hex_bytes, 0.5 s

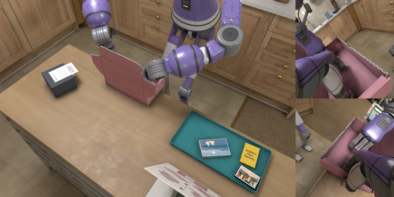R -160 835 814, -30 93 20, 78 36 -52, 7, tips 16 37 121, 20 58 122, 5 59 122, -12 61 120. L -27 847 738, 0 100 0, 72 0 -69, 65, tips 15 -8 124, 22 -88 125, 4 -88 125, -13 -89 122. Base. Camera 864, 0 79 62, 100 0 0

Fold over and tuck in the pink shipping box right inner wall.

7FB7D67FA5997F07F1FFF8028417E67FA7B07EB7FE7B67F68007DA7FA8008008008008008004DF800800800800800800800800800800800800800800800
